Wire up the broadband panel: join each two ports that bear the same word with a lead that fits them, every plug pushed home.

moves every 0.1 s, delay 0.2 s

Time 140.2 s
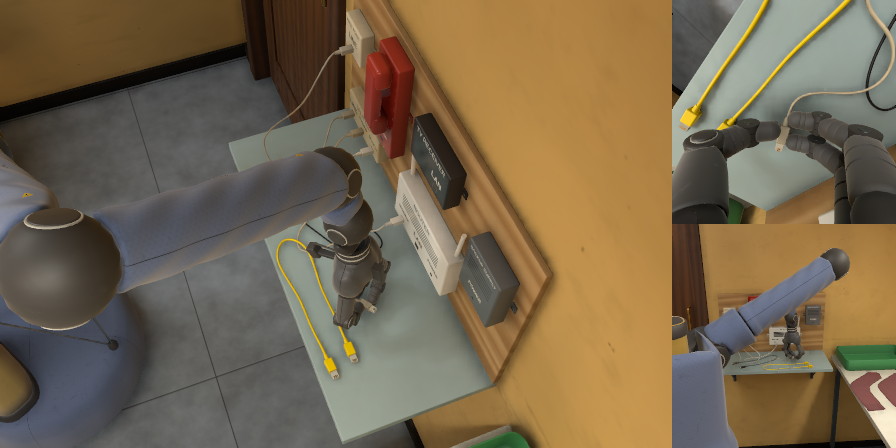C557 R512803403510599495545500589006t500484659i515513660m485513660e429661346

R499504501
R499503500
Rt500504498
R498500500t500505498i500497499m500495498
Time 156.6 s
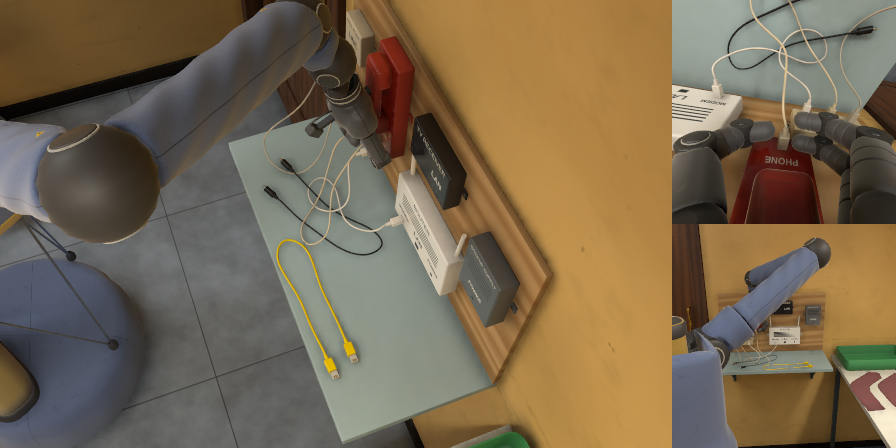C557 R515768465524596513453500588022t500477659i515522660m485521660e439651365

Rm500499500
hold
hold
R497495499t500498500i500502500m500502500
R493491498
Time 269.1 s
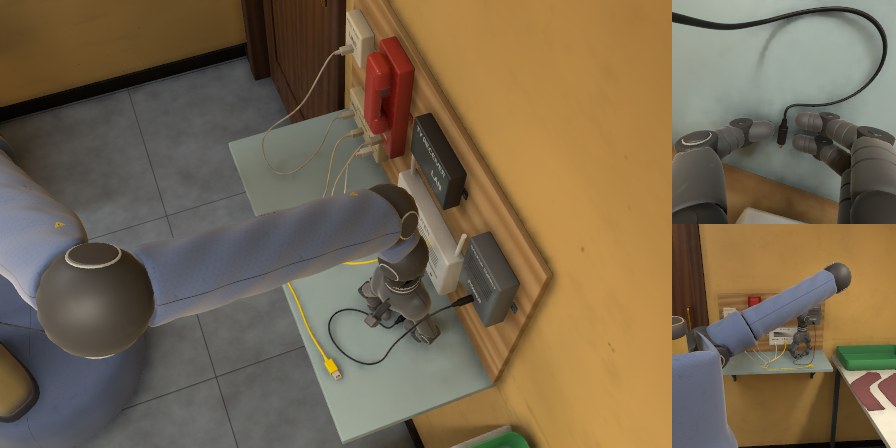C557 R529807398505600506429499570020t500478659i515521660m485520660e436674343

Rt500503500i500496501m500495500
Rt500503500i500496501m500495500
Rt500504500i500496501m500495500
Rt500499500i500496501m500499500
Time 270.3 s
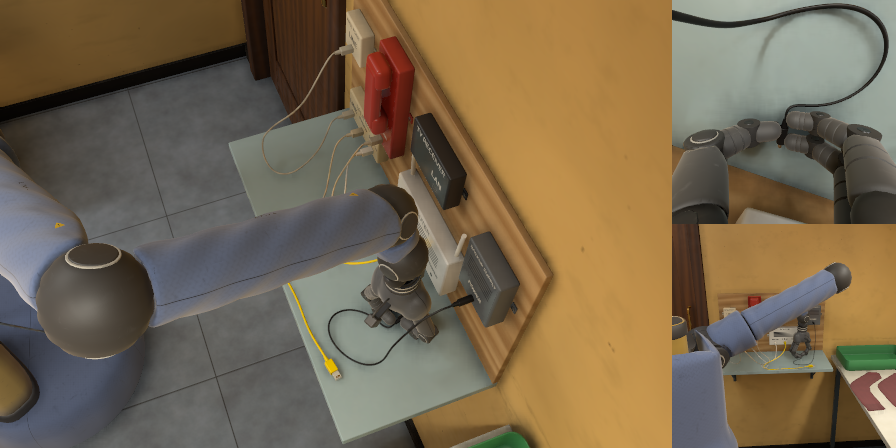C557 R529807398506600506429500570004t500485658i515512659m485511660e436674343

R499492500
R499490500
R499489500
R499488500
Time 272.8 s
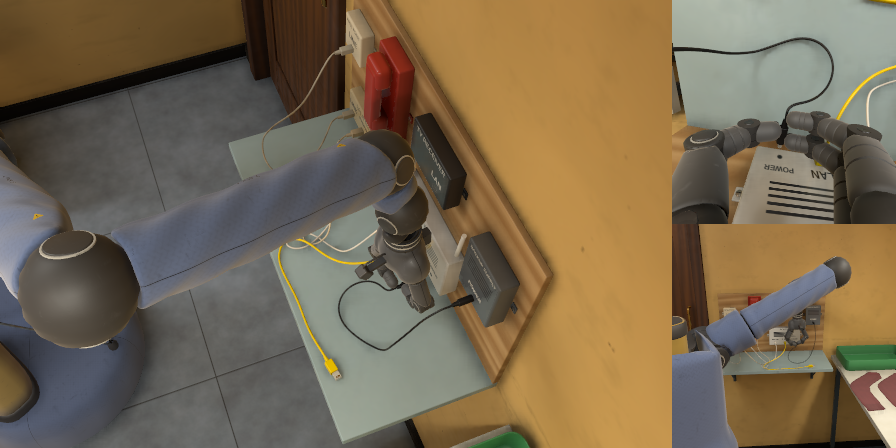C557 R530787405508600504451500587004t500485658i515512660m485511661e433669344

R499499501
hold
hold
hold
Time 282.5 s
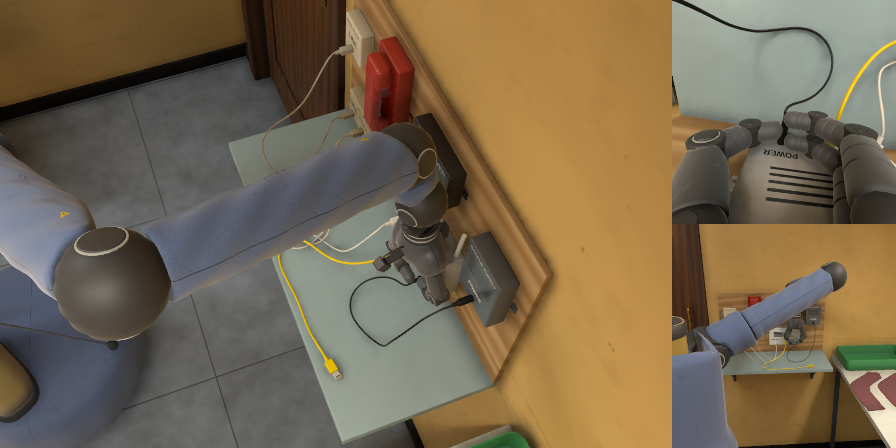C557 R537788408508600504453500588001t500486659i515509660m485511661e440673348

Rt500491501i500510501
R498497500t500496500i500504500m500506500
Rt500499500m500504500
Rt500501500m500502500
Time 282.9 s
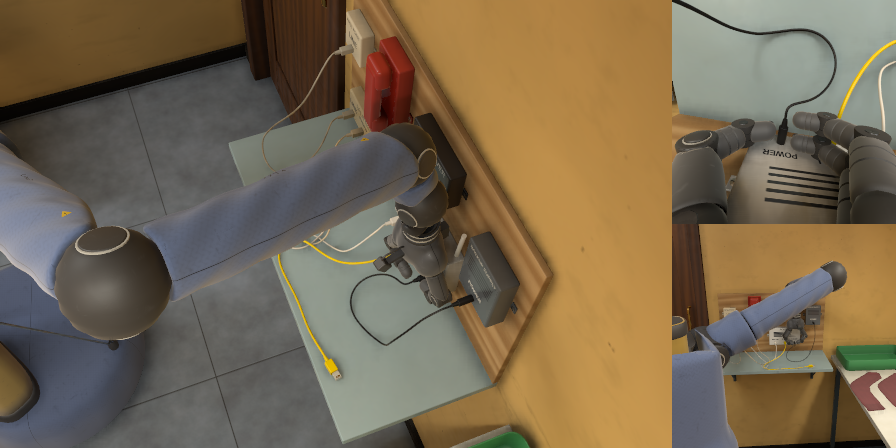C557 R537789409508600504452500588017t500479658i515519660m485519660e440673348

Rm500499500
hold
hold
R496495499t500498500i500502500m500501500
R493491498
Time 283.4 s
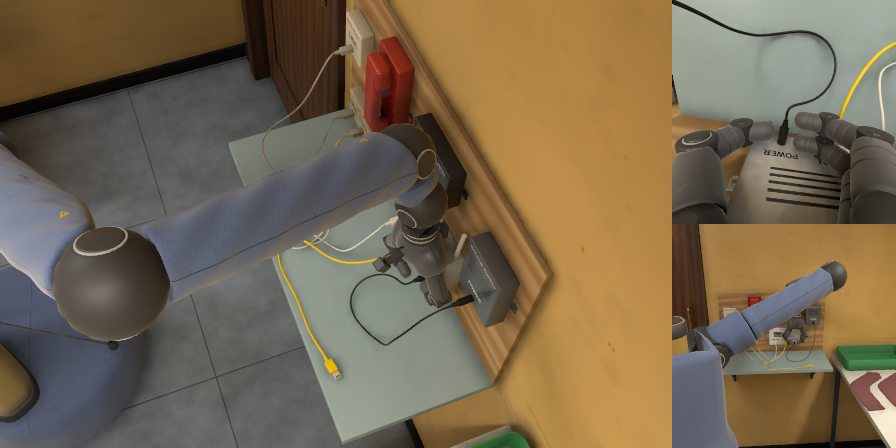C557 R537788408508600504452500588021t500478658i515521660m485522660e440673348

R486487495
R479484493500501500500
R471483489500503500500
R464483486500507500500
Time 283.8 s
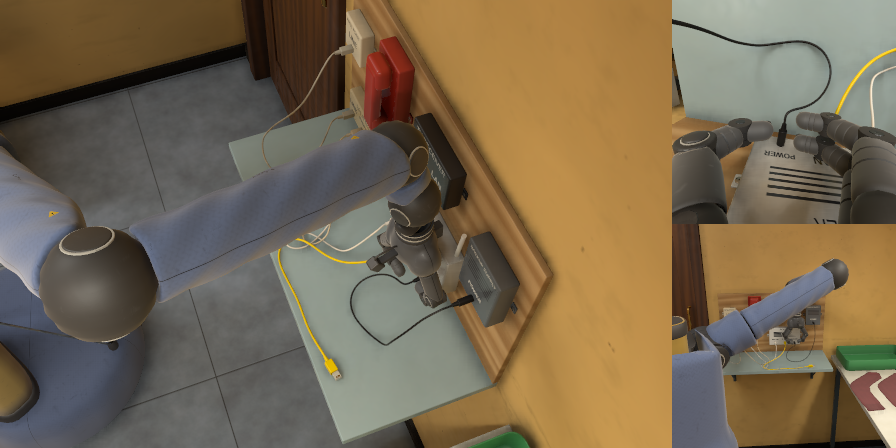C557 R533785407508600504452500588024t500476658i515523660m485523660e437670346

R461484483501516500500
R463485482501524500500
R467487483500528500500
R470490484500529501500
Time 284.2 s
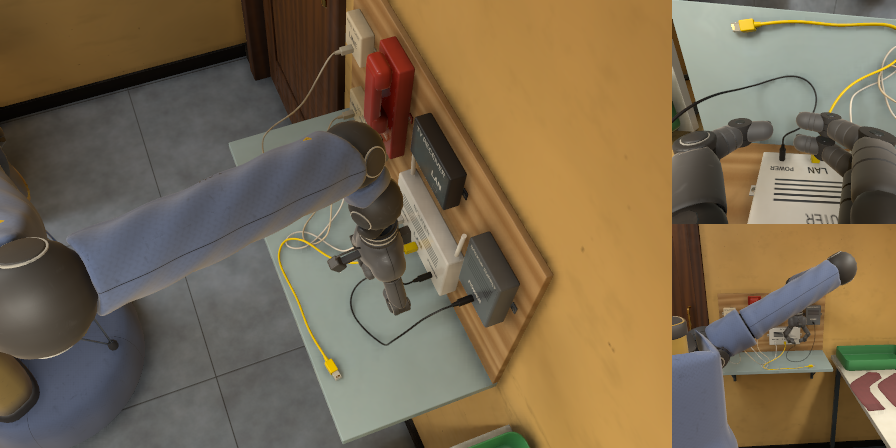C557 R519779401510599503468500595025t500476658i515523660m485523660e424664339

R473492484500529501500
R475494483500529500500
R476498481500529500500
R478502479500529500500
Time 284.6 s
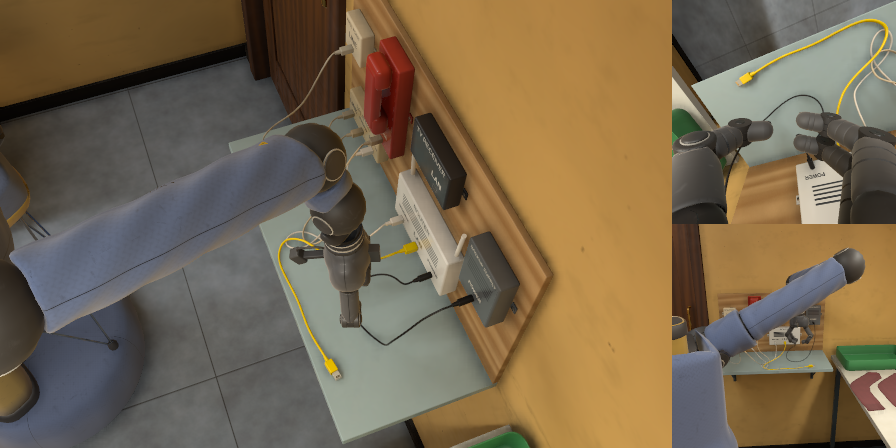C557 R507775394511599499509500600025t500476658i515523660m485523660e413662333

R482508478500529500500
R485515479500529500500
R488522479500528500500
R490527481499527500500
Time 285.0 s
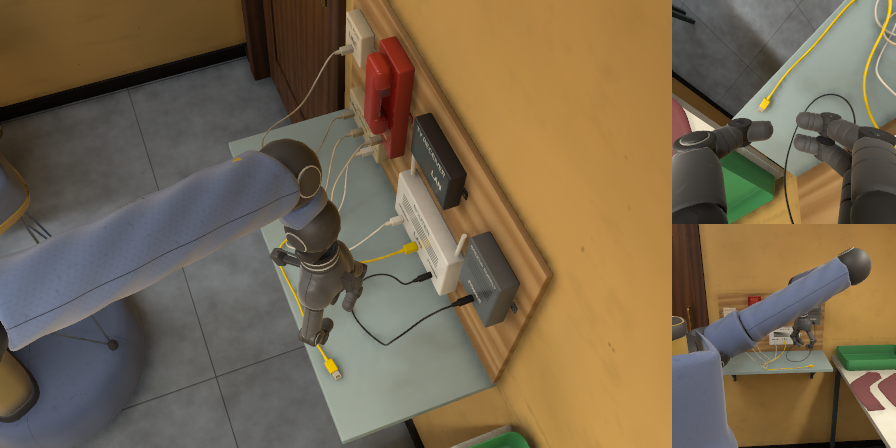C557 R499778384510599495550500587025t500476658i515523660m485523660e405662328

R494525487499521500500
R496520494500514500500
R498513498500508500500
R498507500
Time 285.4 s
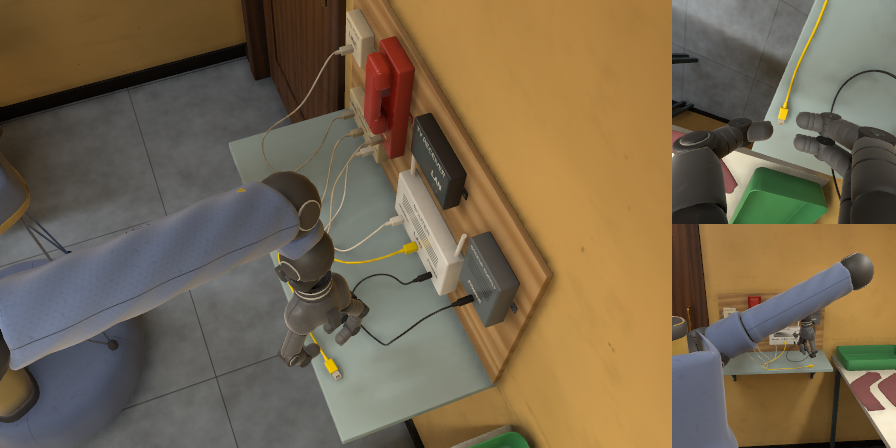C557 R496789377508599491576500565025t500476658i515523660m485523660e405666326

R499501501499501500500
R499499501
hold
hold
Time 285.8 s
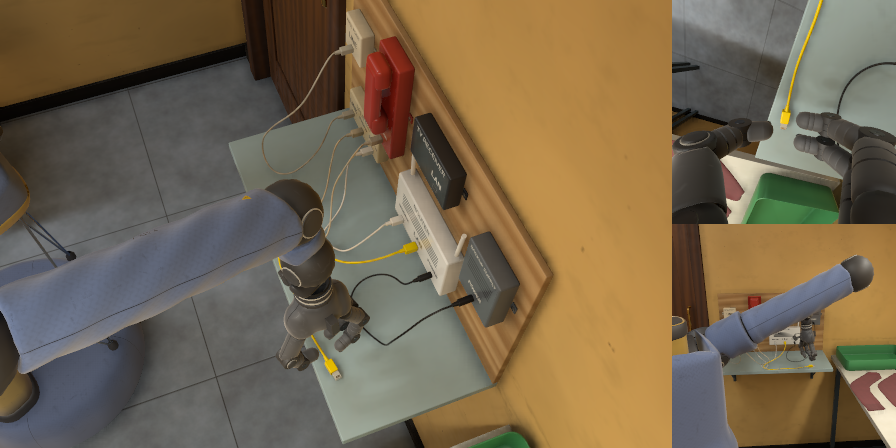C557 R496792377507599490580500560025t500476658i515523660m485523660e406667326

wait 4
R500498501
hold
hold
R499499500
R499500500
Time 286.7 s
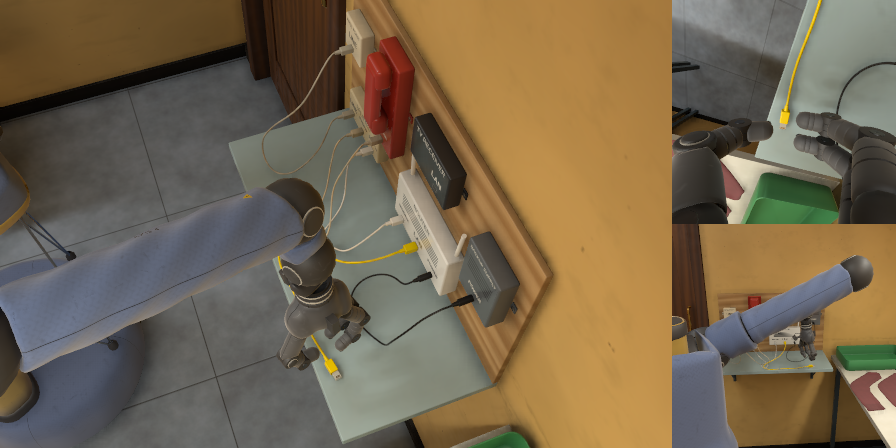C557 R496792377507599490580500561025t500476658i515523660m485523660e407667326

R501507499
R502515499
R503523499
R503525500
R501522500
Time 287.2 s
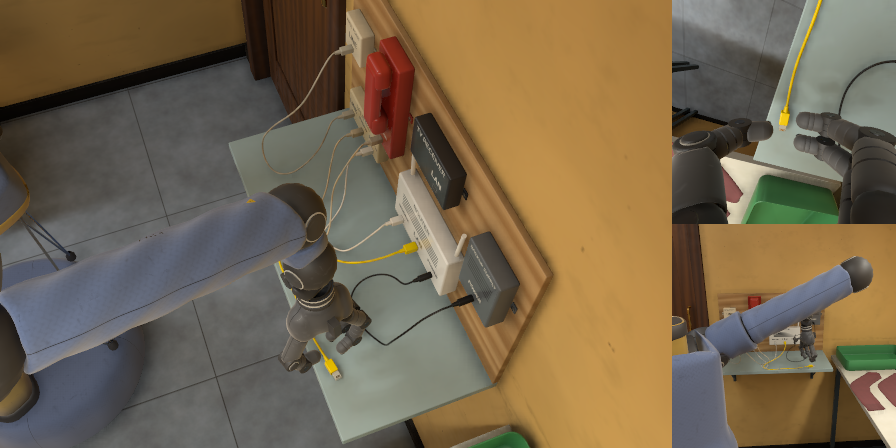C557 R496795377507599490580500561025t500476658i515523660m485523660e408669326

R499516500500501499500
R498511501
R499507501
R499503500
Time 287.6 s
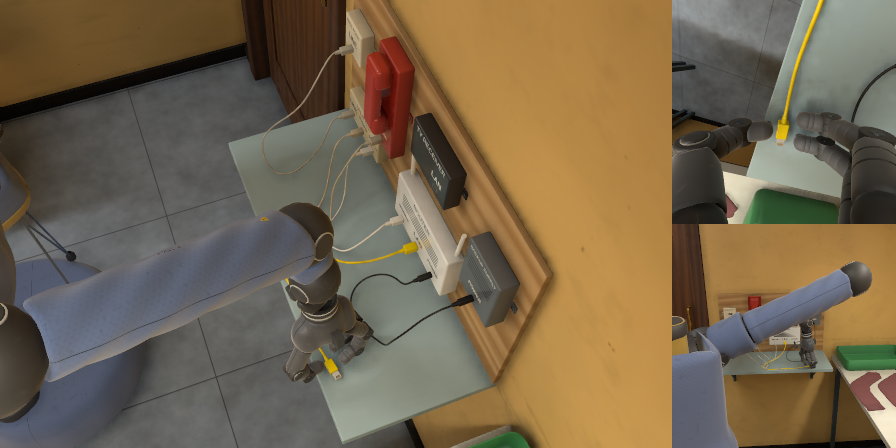C557 R497805376507599490580500560025t500476658i515523660m485523660e412673326

R499502500
R499502500i500500502
hold
Ri500501503
Rt500500501
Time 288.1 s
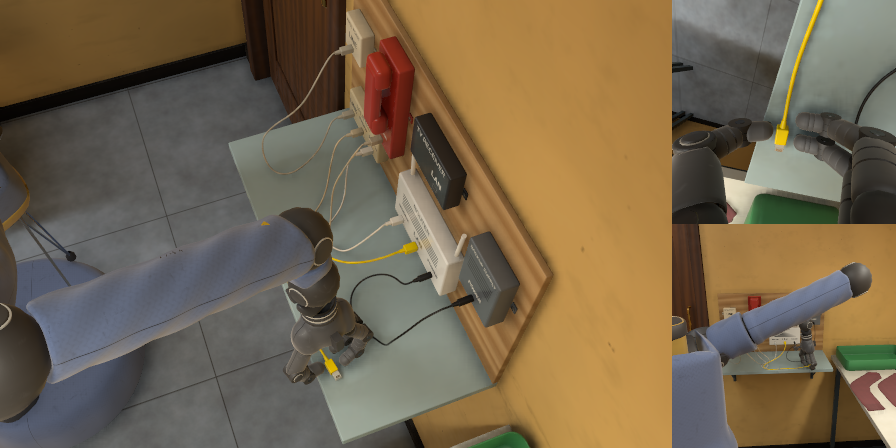C557 R498807377508599491580499560024t500476658i515522658m485523660e412673326

Rt500504501i500498503m500496500
R498501499i500497502m500495500
R498501499t500504500
Rt500503500i500497501m500495500
Rt500503500i500497501m500495500
Rt500503500m500495500
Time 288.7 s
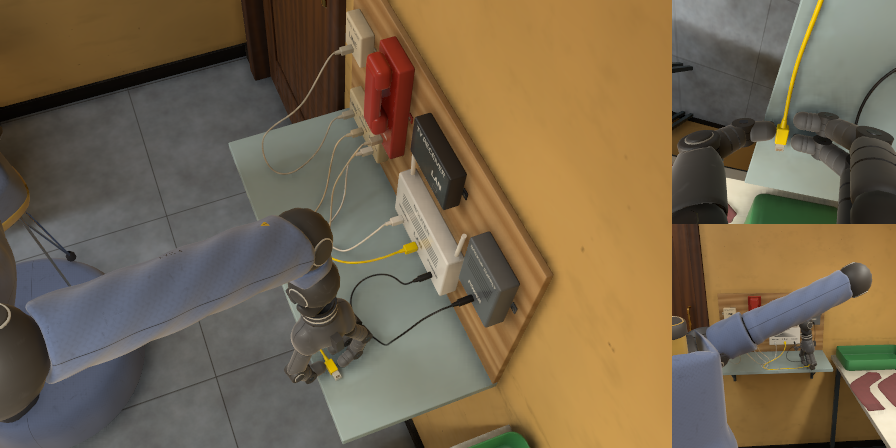C557 R498807377508599491580499560017t500479659i515520659m485519660e412673326

Rt500503500i500497502
Rt500498500i500497502m500501500
R499500500i500497502m500501500
R498498500t500499500i500500501m500499500
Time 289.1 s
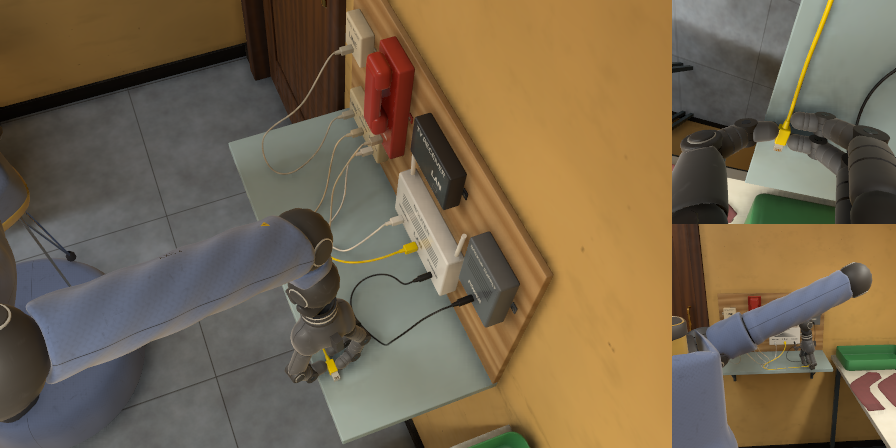C557 R498807376508599491580500560011t500482658i515517658m485515660e412673326

R498496500t500508497i500497499m500493497
R498492500t500515493i500492496m500488494
R499487500t500518489i500487493m500485492
R499484500t500516491i500489494m500486493
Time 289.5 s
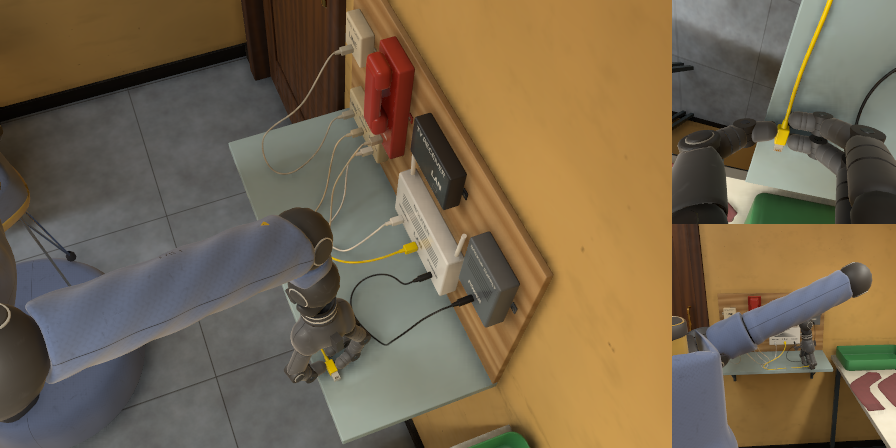C557 R497806376507599491580500560010t500482658i515515659m485514660e412673326

R499483501t500512493i500493497m500488495
R499486501t500510495i500495498m500490496
R499489500t500509495i500496498m500491496
Rt500508496i500496498m500492497
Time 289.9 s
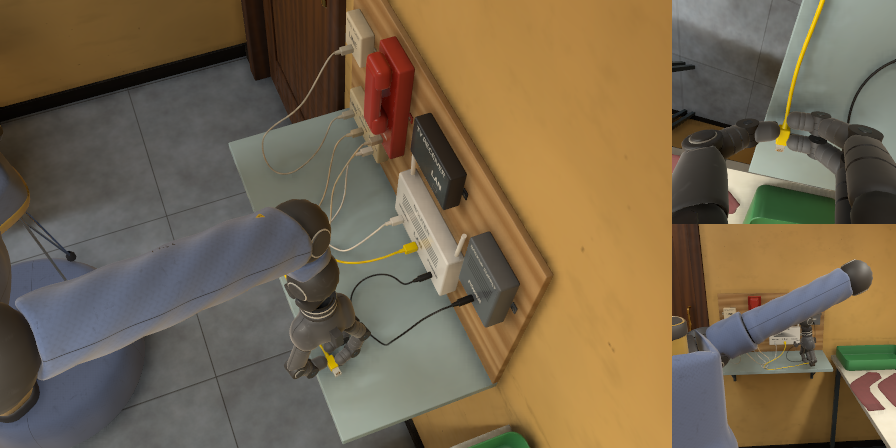C557 R497802376508599490580500560007t500484658i515512658m485514660e410671326

Rt500507496i500496498
Ri500497498m500493497
Rt500507497i500497499
Rt500506497
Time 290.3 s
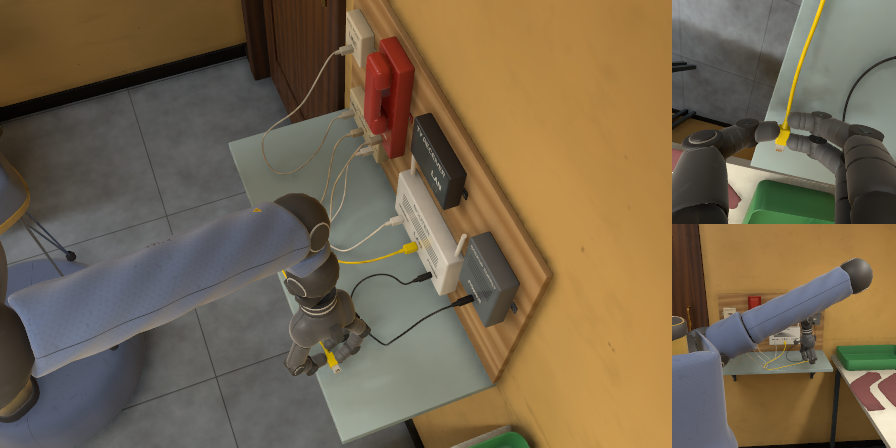C557 R497798376508599490580500560007t500484659i515513659m485514660e409670326

hold
R499492502500498500500
R500480503500494500500
R500467506500489500500i500497498m500494497e492492500
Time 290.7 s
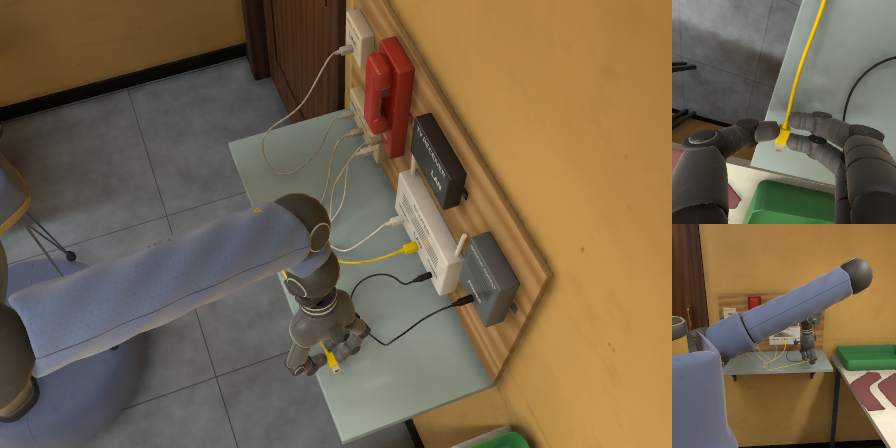C557 R497799376508599490580500560008t500484659i515514660m485514660e409670326

R501456511499483499500
R503451514499479499500
R504451515499476499500i500496498m500493497
R505454516499475499500t500508496m500492497
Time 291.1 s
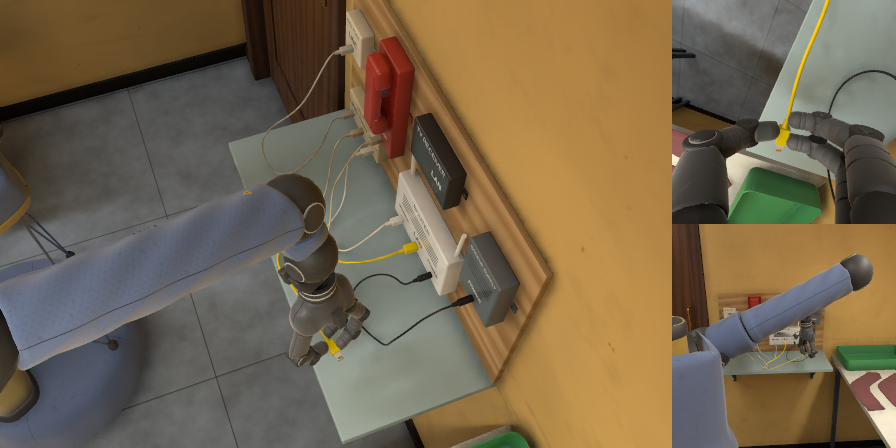C557 R498789378509599491573500569008t500484659i515514660m485514660e405666326

R505457517499474499500i500495498
R506460518500474499500
R508461520500474499500
R509463522500474499500
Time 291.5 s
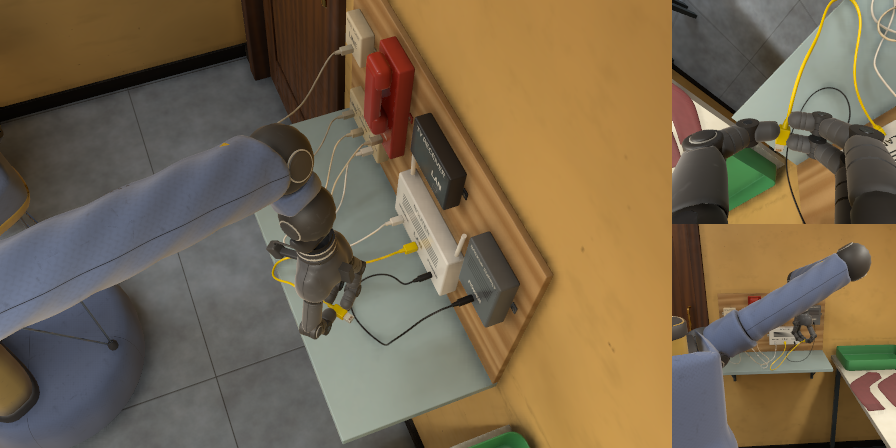C557 R500768385514599494540500592007t500484659i515514659m485514661e401657329

R511466524500474499500
R515468526500474498500t500507496i500496498
R519470529500474498500
R522473532500475498500
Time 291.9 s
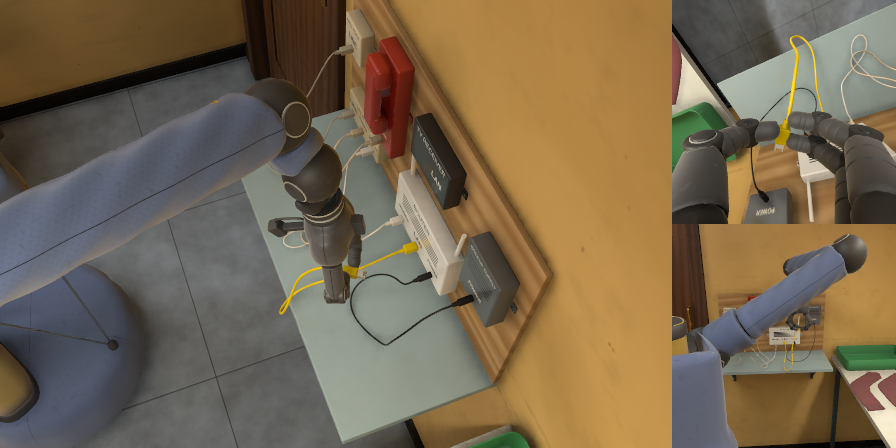C557 R505752394516599499503500600007t500484659i515513660m485514661e401651333

R526477534501476499500
R528482532501479499500
R525488525501485499500
R519493516500490498500
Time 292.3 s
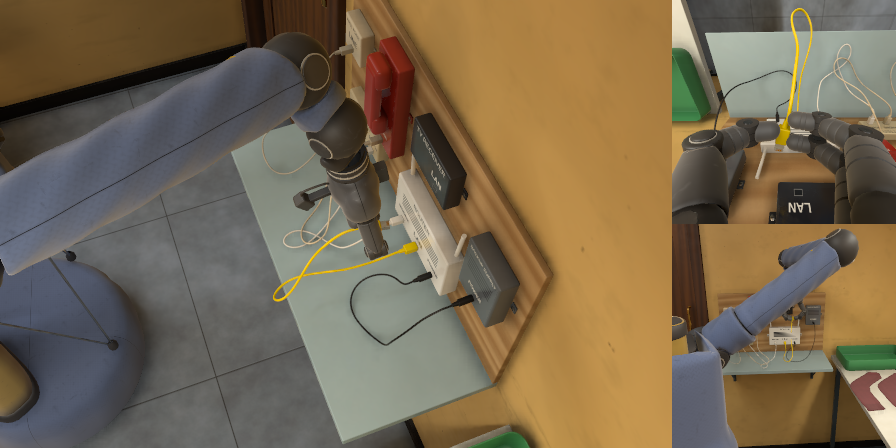C557 R514741408517598506467500594007t500484659i515513660m485514661e408647341

R512496509500494498500t500506497i500497499m500494497
R507497505501497499500i500498499
R504498503501498500500t500505498
R502499502m500494498
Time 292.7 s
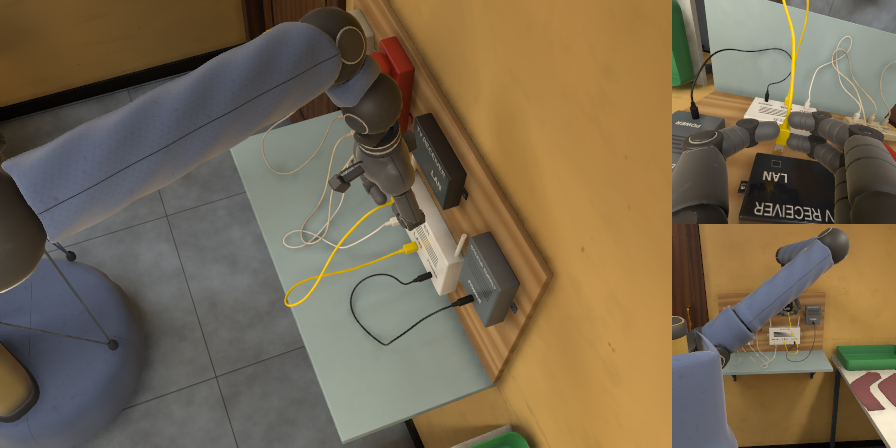C557 R523739415517598508452501588007t500484659i515513660m485514661e416645347

R501499501
R500499501500500499500
hold
R498498500
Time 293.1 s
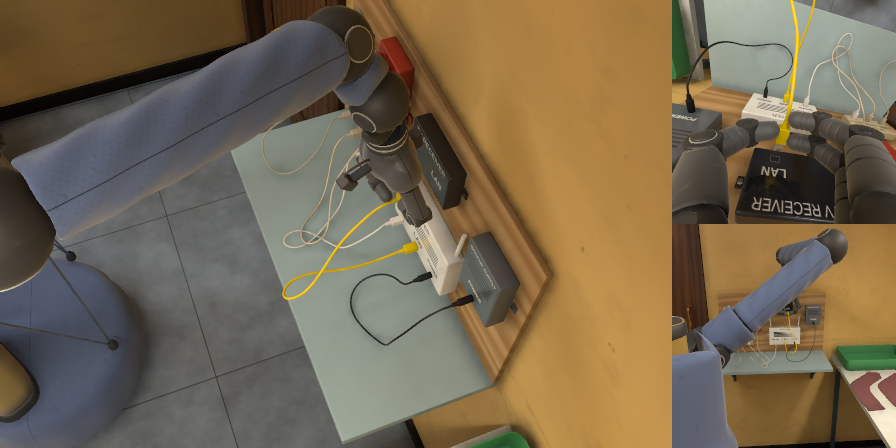C557 R525739417516598510449500586008t500483659i515514660m485514661e417646348

Rt500505497
hold
hold
hold
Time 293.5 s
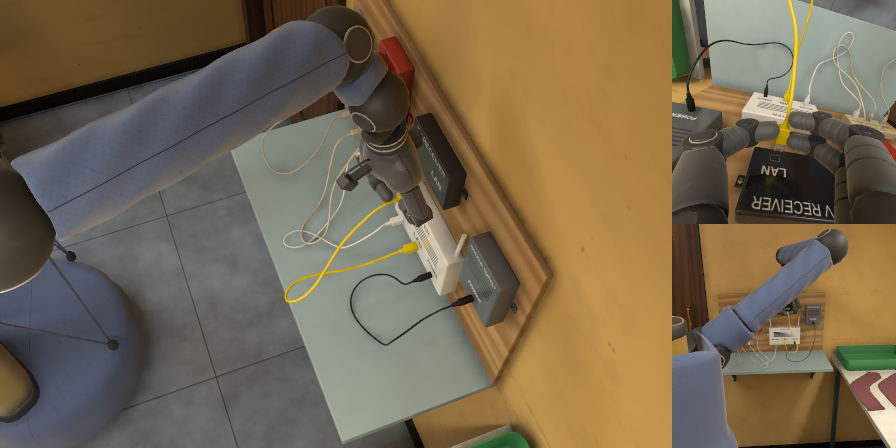C557 R526739417517598510449500586008t500483659i515514660m485514661e417646348

hold
R498498499
R497498499
hold
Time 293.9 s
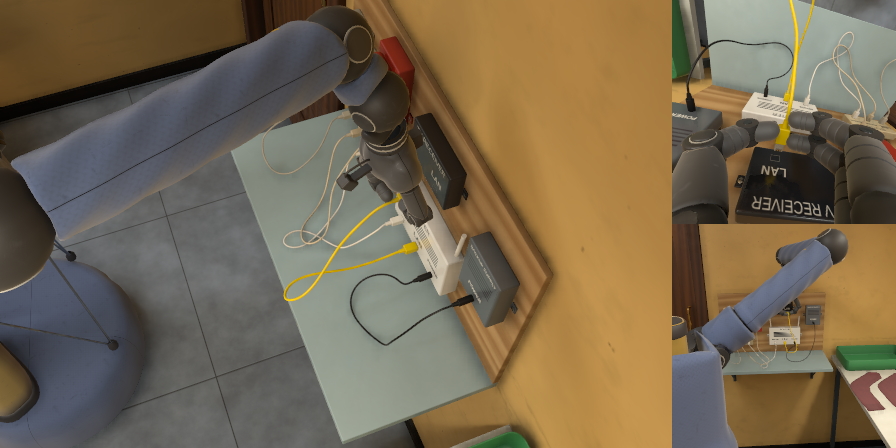C557 R526739417517598510449500586008t500483659i515514660m485514661e417646348

hold
hold
hold
R500496500501499501500
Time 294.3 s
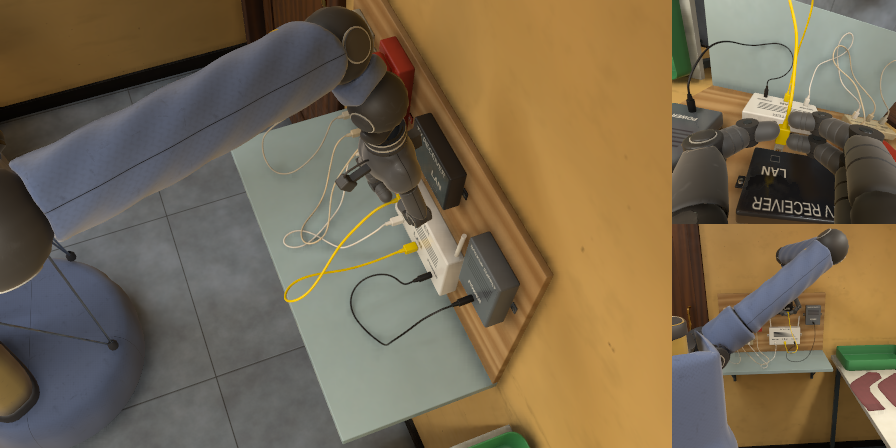C557 R525739416517598510449500586008t500483659i515514660m485514661e417646348

R503494501501498502500
R506494502
R508496504500499501500
R508498504
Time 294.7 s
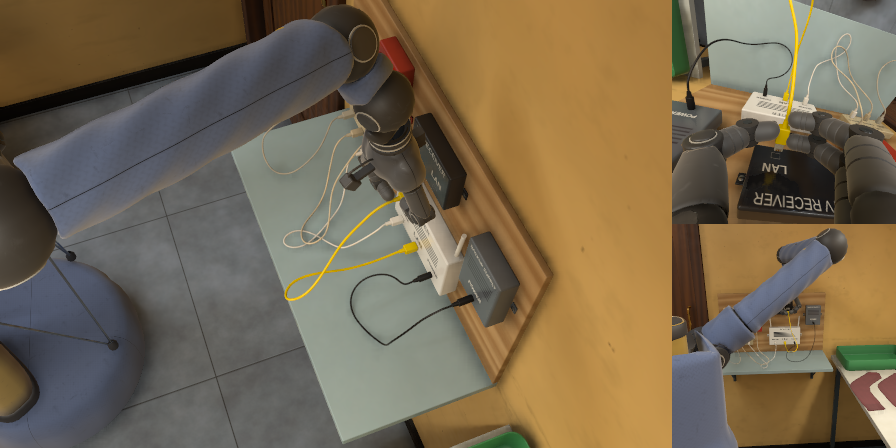C557 R526738417515598511448499585008t500483659i515514660m485514661e418646349

R507500503
R504501502
R502501501
R501501501
